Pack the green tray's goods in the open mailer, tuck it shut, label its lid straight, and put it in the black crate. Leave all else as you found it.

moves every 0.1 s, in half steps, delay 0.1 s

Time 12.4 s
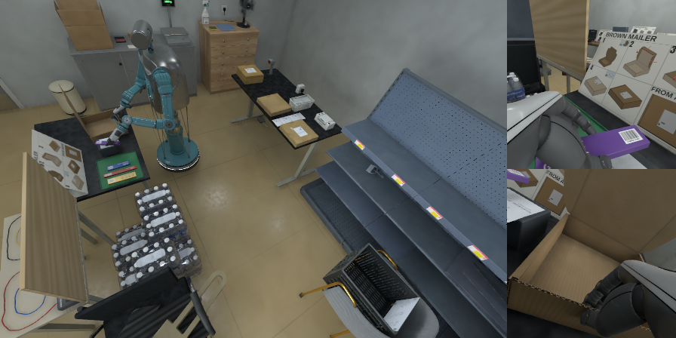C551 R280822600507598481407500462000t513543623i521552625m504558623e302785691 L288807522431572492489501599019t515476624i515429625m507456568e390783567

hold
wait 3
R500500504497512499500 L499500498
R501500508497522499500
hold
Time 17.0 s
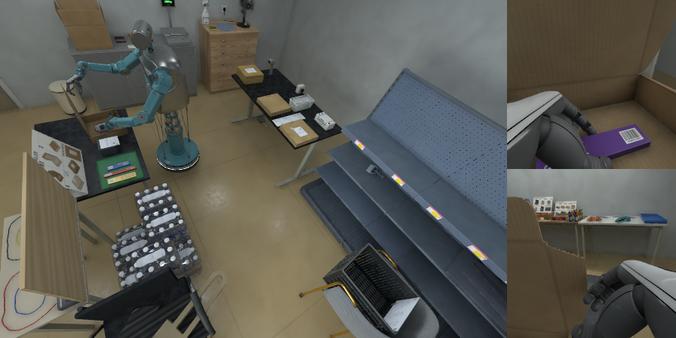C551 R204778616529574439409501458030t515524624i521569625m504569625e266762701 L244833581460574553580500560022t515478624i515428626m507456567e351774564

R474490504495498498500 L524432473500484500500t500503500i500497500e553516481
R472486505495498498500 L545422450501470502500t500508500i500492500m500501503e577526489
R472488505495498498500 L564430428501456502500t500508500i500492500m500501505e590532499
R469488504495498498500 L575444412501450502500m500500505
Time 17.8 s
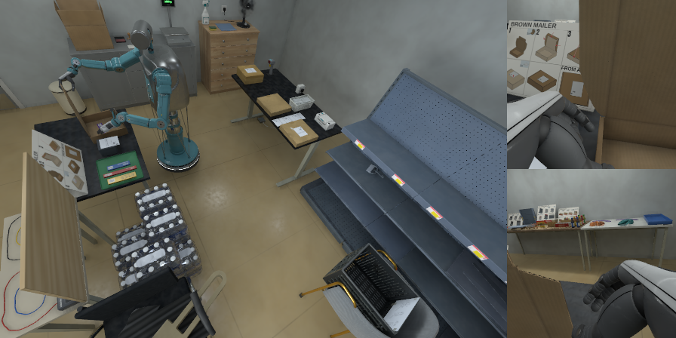C551 R193774617533568435411501455030t515524624i521569625m504569625e261754696 L267811552437573526539501592035t515487624i515419626m507457573e379782563

R479492502496498500500 L587494399500454500500e558502510
R482494503 L585500400500454500500e548502513
R484494502497500499500 L585504400501452502500e541504516
R486494501 L585512400499450503500e531504520
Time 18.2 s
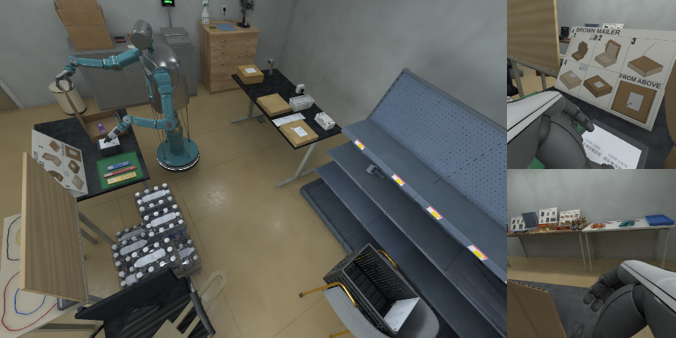C551 R189772618535566434411500454030t515524624i521569625m504569625e258749692 L288809527430572501502500600035t515488624i515419626m506457574e393783566

R487496501497498499500 L584524403500450500500e520506522
R487494501 L582542408500450500500e509508524
R490496502 L580556413500452500500e499510524
R490496502497500499500 L576552414500454500500e489508517
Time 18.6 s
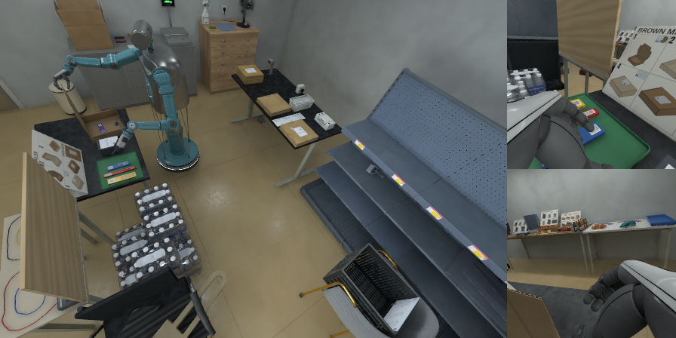C551 R187771618536565433412500453030t515524624i521569625m504569625e257745690 L303815509433571479471500596035t515488624i515419626m506457574e396783569

R492498501 L570538421501456502500e484504508
R494498500 L543520451501472502500
hold
L502504499499498498500
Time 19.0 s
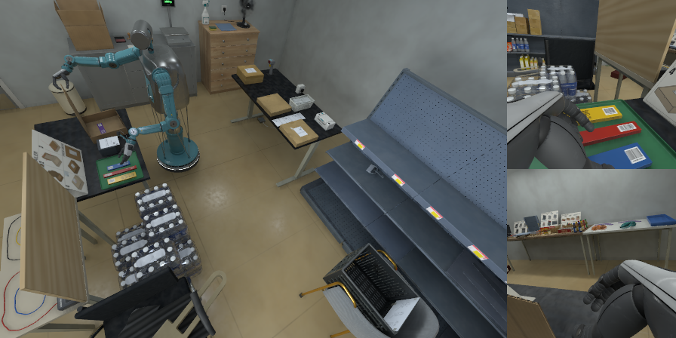C551 R185770618536564432412500453030t515524624i521569625m504569625e256742688 L315821495439570464449499586035t515488624i515419626m506457574e395784571

hold
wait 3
L498500501
R498498501
hold
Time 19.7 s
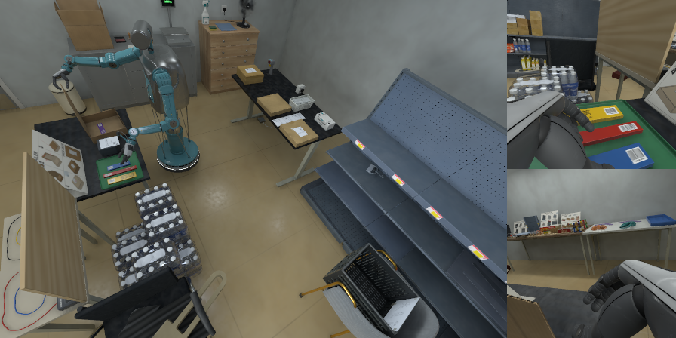C551 R185770618536564432412500453030t515524624i521569625m504569625e256742688 L315821495439571463448500586035t515488624i515419626m506457574e394784571

hold
hold
L479528491
L463554482
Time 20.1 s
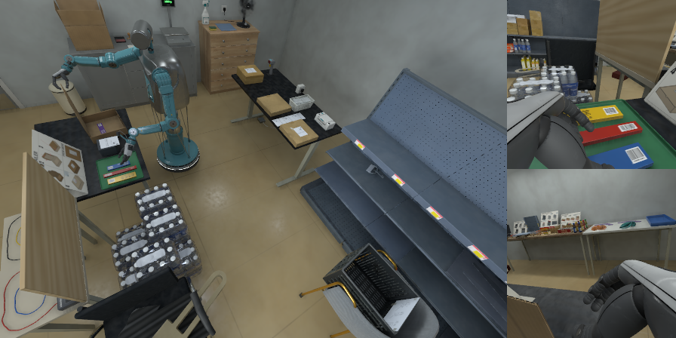C551 R185770618536564432412500453030t515524624i521569625m504569625e256742688 L315822495439571463448500586035t515488624i515419626m506457574e392785571

L469550486
L487534494
L497524499
L500522500
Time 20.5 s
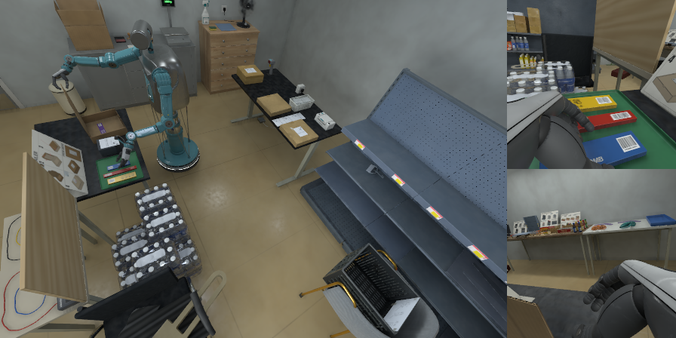C551 R185770618536564432412500453030t515524624i521569625m504569625e255742688 L310831492440571463448500586035t515488624i515419626m506457574e386785571

L500514500
hold
L500502500
hold
Lt499497500i500503500
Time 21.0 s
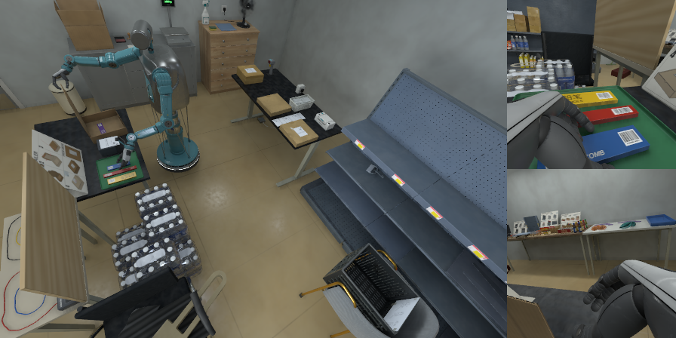C551 R185770618536564432412500453030t515524624i521569625m504569625e256742688 L310834492439570463448500586035t516488624i515419626m506457574e385785571

Lt499492500i500508500
Lt499488500i500512500
Lt499496500i500505500
Lt500495499i501505499m500500499
Lt500492498i501508498m500500497
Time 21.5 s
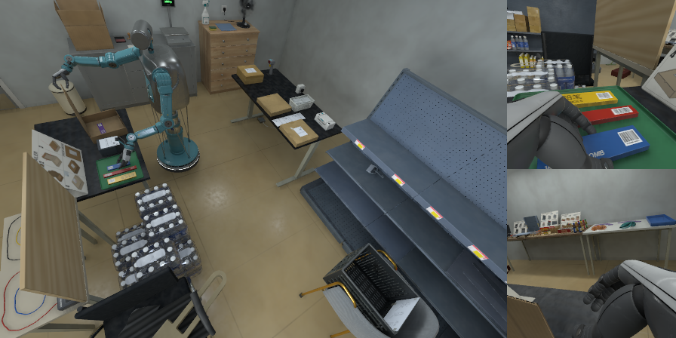C551 R185770618536564432412500453030t515524624i521569625m504569625e256742688 L309834492439570463448500586023t516480624i516428625m507457574e385785571

Lt500491498i501509498
Lt499494499i500505499m500500497
Lt499497500i500503500m500500497
Lm500500497
Lm500500497
L499496503500502500500m500499498
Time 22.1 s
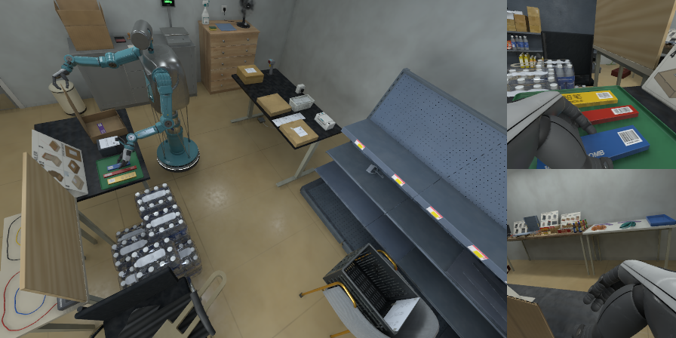C551 R185770618536564432412500453030t515524624i521569625m504569625e256742688 L310834492439571463448500586022t516479624i515428625m507457569e385785571

L494466511500506500500t499496499i500504499
L487432522500514500500i500503499e532496489
R500500500 L475414546500526500500e545492484
L462414573499538498500t501496500i500504500e545492484
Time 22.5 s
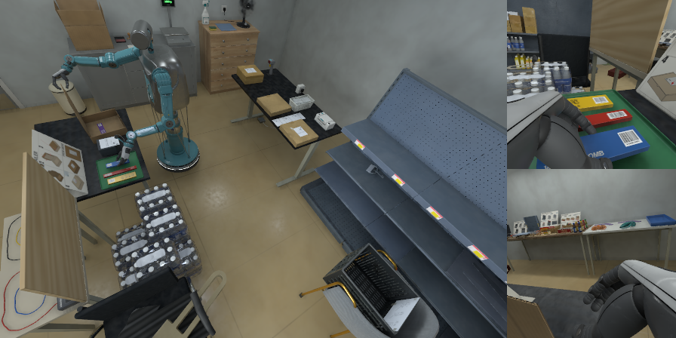C551 R185770618536564432412500453030t515524624i521569625m504569625e255742688 L308824496437571468454500589023t515479624i515428625m507456567e391784570

L452426592499544498500t501495499i501506499e536492488
L447442600499546498500t501494499i501507499m500500499e523492489
L443458606501544497500t501493499i501507499m500500498e509494490
L440472610501544497500t501492499i501508499m500500497e497498493
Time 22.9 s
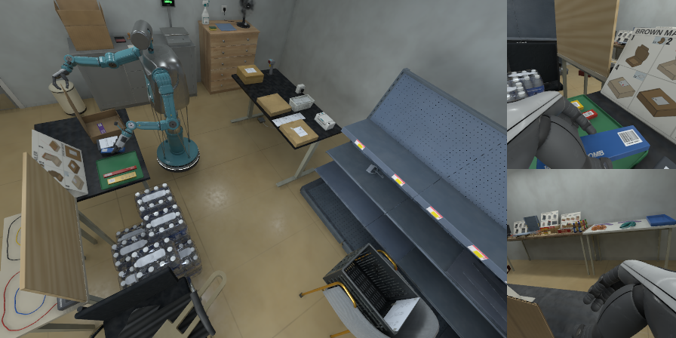C551 R185770618536564432412500453030t515524624i521569625m504569625e255742688 L297810516431572488484501599022t515479624i515428625m507456566e396783568

L436480611500542500500t501491499e488500496
L437486613500542500500t501491499i501509498m500499498e478502500
L437490613500540500500t501492499i501508498e470504501
L437496613502540499500i501509498e464504501
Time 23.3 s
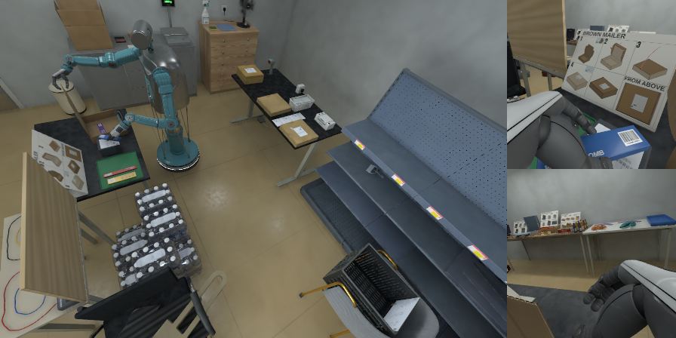C551 R185770618536564432412500453030t515524624i521569625m504569625e255742688 L285806538431572506511501599022t516479624i515428625m507455564e393783568

L435500614502540499500t501490498e458504502
L437506613499542498500
L439518612499544498500
L441532607500546500500
